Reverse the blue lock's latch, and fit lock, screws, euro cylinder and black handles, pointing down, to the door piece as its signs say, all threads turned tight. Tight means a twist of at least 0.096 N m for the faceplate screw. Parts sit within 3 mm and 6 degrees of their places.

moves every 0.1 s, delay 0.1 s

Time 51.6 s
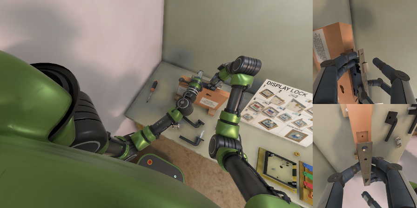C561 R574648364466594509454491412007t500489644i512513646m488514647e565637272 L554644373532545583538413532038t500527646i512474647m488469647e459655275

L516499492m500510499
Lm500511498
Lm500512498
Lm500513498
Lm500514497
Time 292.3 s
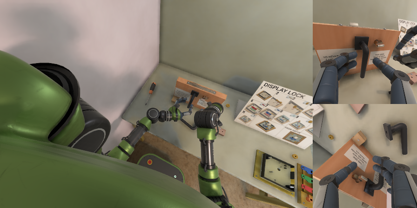C561 R568670333513589543414532460036t500473645i512526646m488526646e548655221 L542669345578513562562498422036t500527646i512474647m488474646e440653255

R466527487479488502500 L510431536500530493500
R465528487479487503500 L521433547495531495500
R465527486479487503500 L531441556486531499500
R469524486481487503500 L537452562477528505500
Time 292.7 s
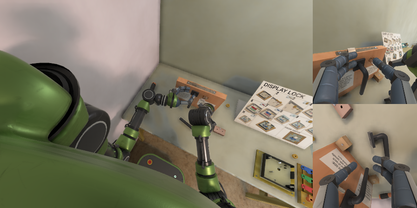C561 R557679328507597523420519443036t500473645i512526646m488526646e547655224 L546648356594507534534492406036t500527646i512474647m488474646e454655280

R472520488483489503500 L540464563470525512500
R477516489486491503500 L537473556469519516500
R482512491489493503500 L531481545473514516500
R488508493493495503500 L521487530480508513500
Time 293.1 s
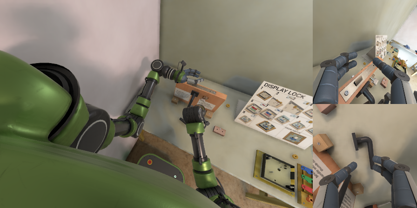C561 R548686324502600505427505432036t500473645i512526646m488526646e546655227 L558638374597524503512465407036t500527646i512474647m488474646e469643313

R493504495496497502500 L512492516
hold
hold
hold
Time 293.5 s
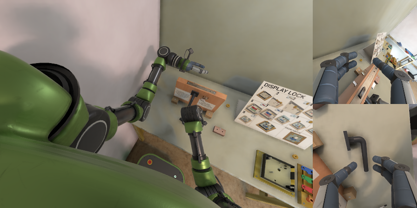C561 R545687323500600500429500429036t500473645i512526646m488526646e546655228 L562636380594533494511454412036t500527646i512474647m488474646e472638320

L500499499500500500500
hold
hold
hold
R501509500
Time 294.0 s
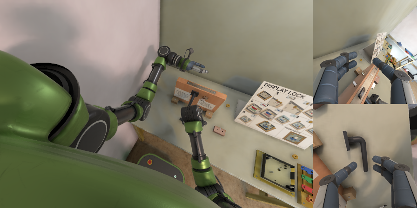C561 R546688323500600500429500429036t500473645i512526646m488526646e546655228 L562636380594533494511454412036t500527646i512474647m488474646e473638320

R501519500
R501528500
R501531500
R501529500500500499500
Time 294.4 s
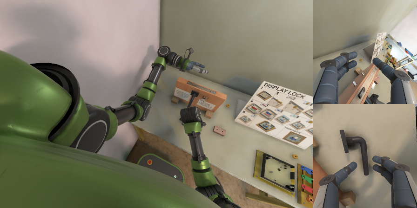C561 R546695323500600500429500429036t500473645i512526646m488526646e546655227 L562636380594533494511454412036t500527646i512474647m488474646e473638320

R501525499
R500517499
R500509499500500500500
hold
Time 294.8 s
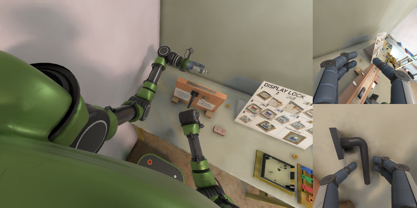C561 R546701323501600500429500429036t500473645i512526646m488526646e547655226 L562636380594533494511454412036t500527646i512474647m488474646e473638320

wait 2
Rt500503500i500497500m500496500
Ri500496500
Rt500504500i500496500m500496500
Rt500504500i500496500m500496500
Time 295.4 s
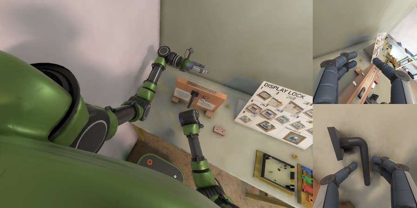C561 R546702323500600500429500429030t500475645i512523646m488523646e547655226 L562636380594533494511454412036t500527646i512474647m488474646e473638320

Ri500496500m500496500
Rt500504500i500496500m500496500
Ri500496500m500496500
Rt500503500i500496500m500496500
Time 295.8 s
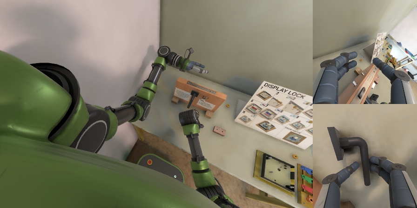C561 R546702323500600500429500429022t500480645i512519646m488519646e547655226 L562636380594533494511454412036t500527646i512474647m488474646e473638320

Rt500503500i500496500m500496500
Rt500503500i500496500m500495500
Rt500503500i500496500m500495500
Rt500499500i500501500m500499500
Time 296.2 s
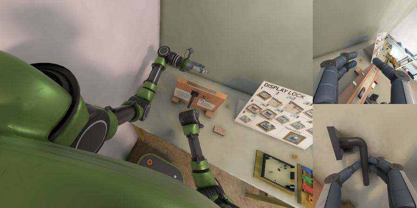C561 R546701323500600500429500429015t500482645i512515647m488514647e547655226 L562636380594533494511454412036t500527646i512474647m488474646e473638320

Rt500511496i500492497m500492497
Rt500523489i500483493m500483492
Rt500530483i500477489m500477488
Rt500528484i500477489m500477488
Ri500476489m500476488
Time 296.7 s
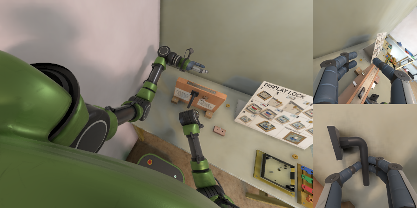C561 R546702323500600500429500429011t500485644i512514646m488514646e547655226 L562636380594533494511454412036t500527646i512474647m488474646e472638320

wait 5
R500498499
R500489499 L499498499500500499500
R500478499 L498496499500501498500
R500465499501502502500 L498494499
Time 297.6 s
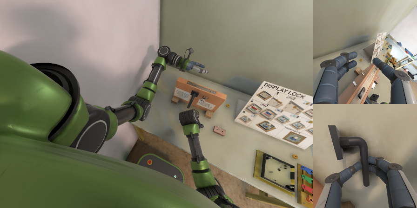C561 R546700323500600500429500429011t500485644i512514646m488513646e547655226 L562636380594532494510454412036t500527646i512474647m488474646e472638320

R501456501503504506500 L497492499500501497500
R505447505507511516500 L497491498500502497500
R510439509511519525500 L496490498500502496500
R515434515514525532500 L496488498501502495500
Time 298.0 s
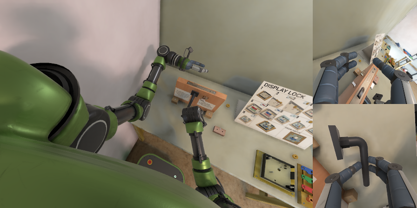C561 R547686324491599505425496434011t500485644i512514646m488513646e547655228 L561633380595529492508453412036t500527646i512474647m488474646e472638321

R518432519515528535500 L496488499501502495500
R521434523514531536500 L495486499501502494500
R524438526513533536500 L495485499500503494500
R527444528510535535500 L494484499500503493500
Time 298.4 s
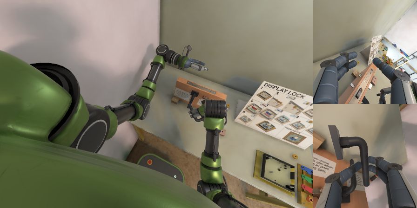C561 R551665331460587528413474458011t500485644i512514646m488513646e550654234 L560630380597524491503453412036t500527646i512474647m488474646e472637322

R529449530508536533500 L494484498501503493500
R530453532506537533500 L494484498501503493500
R531457534505538533500 L496484498501503493500
R532459535504538533500t500526486i500476488m500475487 L499487498501502494500
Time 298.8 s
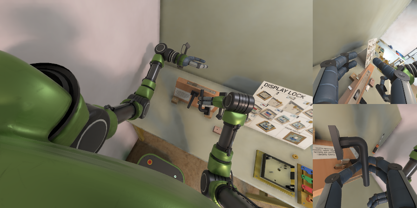C561 R560649342448565555418444488011t500485644i512514646m488513646e555652242 L558625379598517487497454411036t500527646i512474647m488474646e472636323

R532461536504538533500 L503491497501502496500
R534463538504537534500 L507494497
R535466539505537534500 L510497497
R537468541506537535500 L510499497
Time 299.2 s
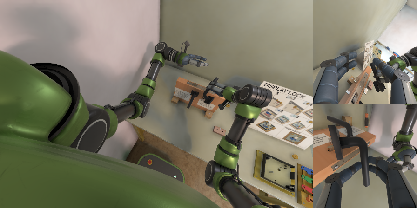C561 R571636354455544578444418514011t500485644i512514646m488513646e560649250 L559622379598513485493455411036t500527646i512474647m488474646e473635324

R538469542507536535500 L509500498
R537471542508535534500 L508500498
R535473540508532533500 L507500498
R528478533507526529500 L506500498
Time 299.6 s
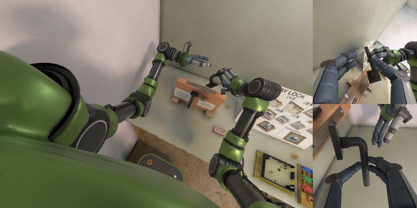C561 R583626368477523594486403521011t500485644i512514646m488513646e564646256 L562622379598513485493455411036t500527646i512474647m488474646e474635324

R521482525506520523500 L505500498
R513489515504512514500
hold
R502497501501502503500
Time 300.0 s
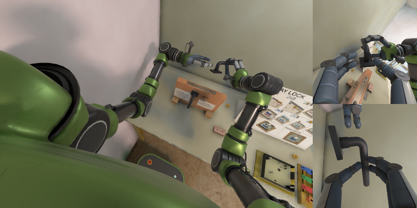C561 R590621376493514599513402515011t500485644i512514646m488513646e566644258 L564622378598513485493455411036t500527646i512474647m488474646e474635324

hold
hold
hold
hold
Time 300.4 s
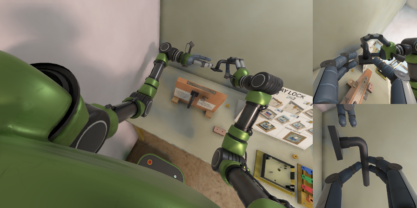C561 R591621377494513599515402514011t500485644i512514646m488513646e566644259 L564622378598513485493455411036t500527646i512474647m488474646e474635324

L507500497498500500500
L516500495496501500500
L523501494496501500500
L525501494497501501500
L524502494498500501500
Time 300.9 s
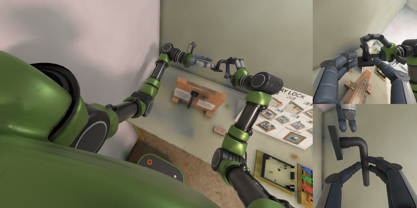C561 R591621377494513599515402514011t500485644i512514646m488513646e566644259 L569623377598512484492452413036t500527646i512474647m488474646e477633324

L521501495
L514501496
R499499499
hold
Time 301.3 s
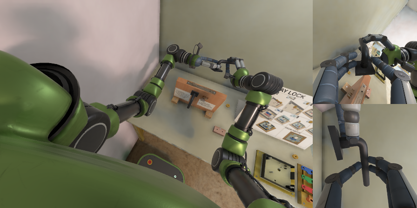C561 R591621377494513599515402514011t500485644i512514646m488513646e566644259 L575623376598513484492450414036t500527646i512474647m488474646e480632325

hold
hold
Lt500494500i500505500m500504500
hold
Lt500494500i500505500m500504501
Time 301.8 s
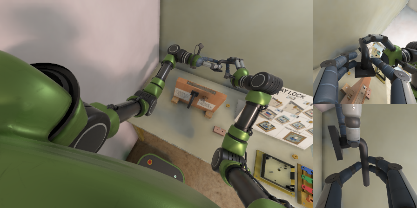C561 R591621377494513599515402514011t500485644i512514646m488513646e566644259 L575623376598513484492450413032t500525646i512476647m488476646e480632324

Lt500494500i500505500m500504501
Rt500526487i500475487 Lt500494500i500505500m500505500
Lt500494500i500505500m500506500
Lt500494500i500505500m500506500
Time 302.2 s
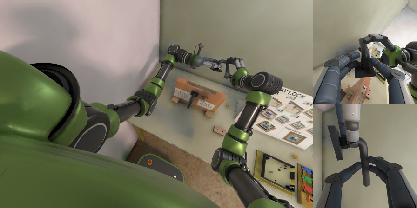C561 R591621377494513599515402514011t500485644i512513646m488513646e566644259 L575623376598513484492450413019t500517646i512482647m488481647e480632324

Lt500499500i500505500m500506500
Lt500493497i500505498m500505498
Lt500481490i500513494m500514494
Lt500470483i500521490m500521490
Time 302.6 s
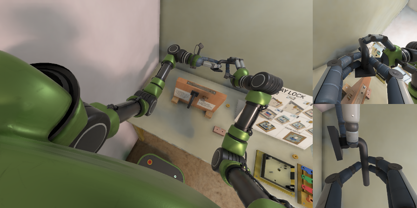C561 R591621377494513599515402514011t500485644i512513646m488513646e566644259 L575623376598513484492450413015t500516646i512485647m488484647e480632324

Lt500469481i500524488m500524488
Lt500470482
Lt500471483m500524488
hold
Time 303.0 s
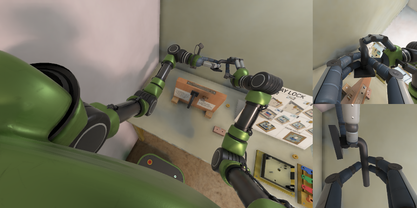C561 R591621377494513599515402514011t500485644i512513646m488513646e566644259 L575623376598513484493451413012t500513644i512485646m488484646e480632324

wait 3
Rt500514495i500487495m500487495
Rt500501500i500499500m500499500
Rt500499500i500501500m500501500
Rt500498500i500503500m500502500
Rt500497499i500503499m500503499
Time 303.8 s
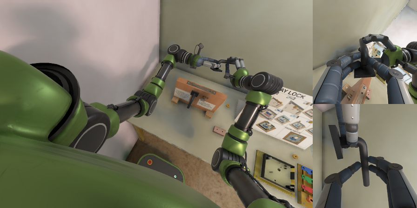C561 R591621376494513599515402514016t500483644i512516647m488515647e566644259 L575623376598513484493450413012t500513644i512485646m488484646e480632324

Rt500492500i500509500m500510500
Rt500487501i500511500m500512500
Rt500491501
Rt500496501m500505500
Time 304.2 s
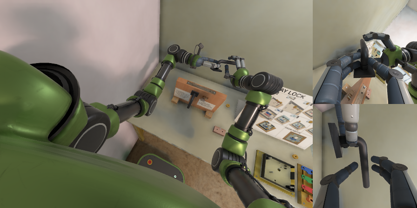C561 R591621377494513599515402514036t500472645i512525646m488526646e566644259 L575623376598513484493450414012t500513644i512484646m488484646e480632324

Lt500472485i500525488
hold
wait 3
R500499493 L499499499
R501497483 L499499501
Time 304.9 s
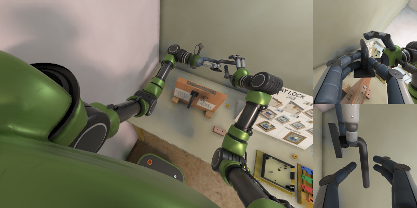C561 R591621376494513599515402514038t500471645i512527646m488527647e566644258 L575623376598513484492450413012t500513644i512484646m488484646e480632324

R499498470501503501500 L499500503499500501500
R495501459503507504500 L499502505497499505500
R483511453504512509500 L499507507494498512500
R467523451506517515500 L499513509490496521500
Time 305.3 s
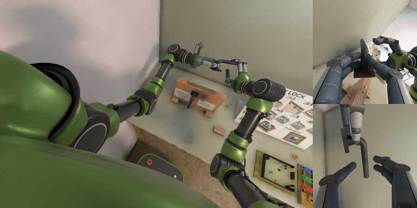C561 R589621366499511599519402511038t500472645i512527646m488527647e562649249 L575625378597517484496448415012t500513644i512484646m488484646e480631325

R453535452506519520500 L498520509487495528500
R445544454505519523500 L498527509486493534500
R441548457504517524500 L497531508486492537500
R440551460503515523500 L496533508487491539500
